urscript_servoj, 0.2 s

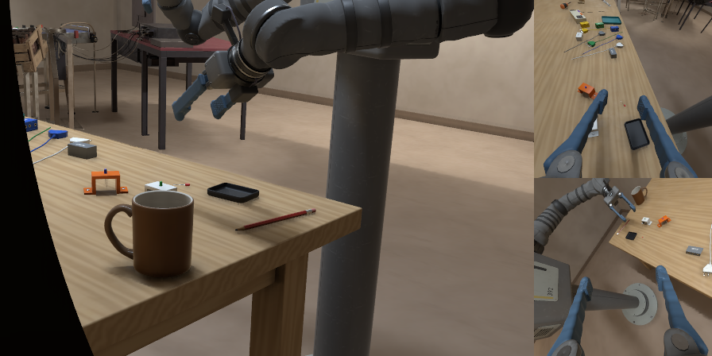R joints 34 51 1 120 -106 122 -42, 398 -223 1139, 1 80 -60, 84 -33 -43, 124. L joints 74 61 -86 91 -62 66 -97, 552 205 960, 6 -82 -57, -100 -5 -3, 60. Camera 1085 1230 1169, -53 -80 -27, -84 54 5
servoj([0.6004, 0.8881, 0.0147, 2.0900, -1.8556, 2.1369, -0.7414]) # right
rq_move(0) # right
servoj([1.2990, 1.0650, -1.5036, 1.5870, -1.0748, 1.1513, -1.6986]) # left
rq_move(132) # left

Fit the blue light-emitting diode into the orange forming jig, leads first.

halt
